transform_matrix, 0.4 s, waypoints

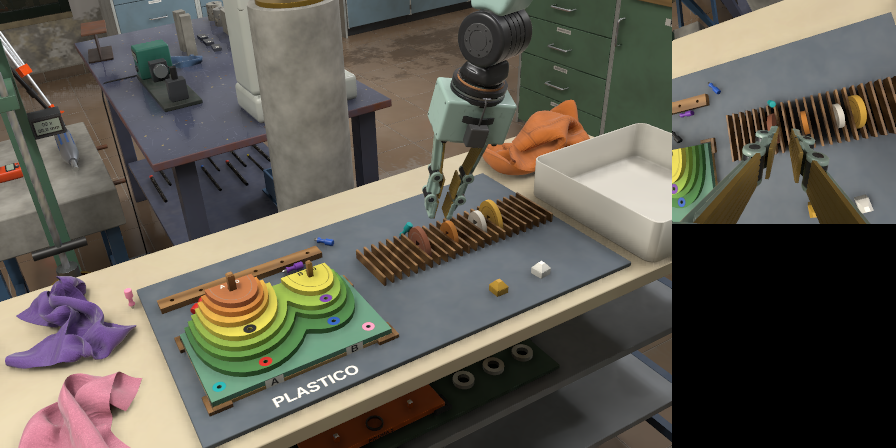R 716 118 121, 28 2 -96, -65 -73 -21, 20. Camera 116 1029 751, 59 -62 -52, -75 -65 -9
matrix: 0.705 -0.653 0.278 0.716 -0.685 -0.728 0.025 0.118 0.187 -0.208 -0.960 0.121; gripper: 0.020

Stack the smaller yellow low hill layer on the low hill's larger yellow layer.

matrix: 0.920 -0.393 0.004 0.692 -0.393 -0.920 0.001 -0.016 0.004 -0.003 -1.000 0.110
